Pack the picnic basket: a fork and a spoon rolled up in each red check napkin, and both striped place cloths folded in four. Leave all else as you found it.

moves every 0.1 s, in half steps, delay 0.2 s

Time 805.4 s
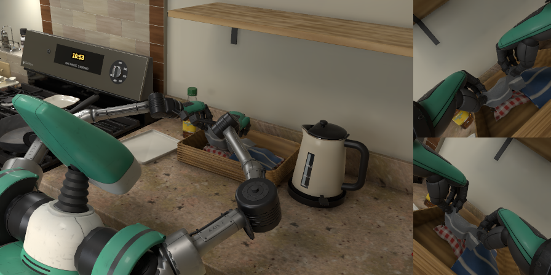C525 R528651582511585551528448581000t518546621i521560626m504557623r488554622l472557609e537638455 L507651596542586530437551442000t515457623i522443625m504444625r488448622l473447609e389640552

R492516489493500504500 L492516491493500504500
R494516491493500504500 L494516493495500505500
R497516495493500504500 L496514493495500505500
R499514496495500505500 L497514495495500503500
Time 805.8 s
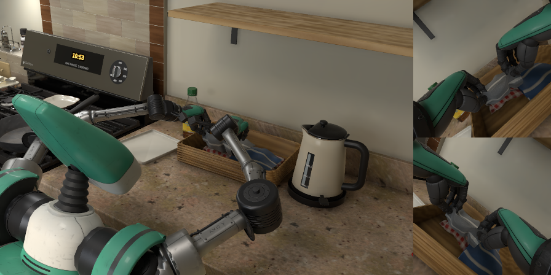C525 R527655579508588546530453583000t518546621i521560626m504557623r488554622l472557609e537638455 L506655594539588526436546439000t515457623i522443625m504444625r488448622l473447609e388641553

R499514496495500505500 L497514496495500503500
R497514496495500503500 L497514496495500503500
R497514496495500503500 L499512496495500503500
R497512496 L498512498495500503500e500494498
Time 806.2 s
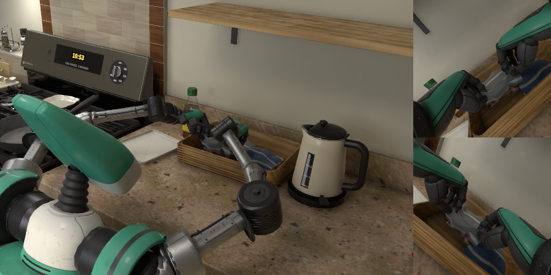C525 R526659578505590542531458585000t518546621i521560626m504557623r488554622l472557609e537639455 L505658592537590522434542438000t515457623i522443625m504444625r488448622l473447609e388642553

R500510498496500503500 L498510498496500503500e500494498
R500506498 L500506498
R500502498498500500500 L500504498498500500500
R500502498
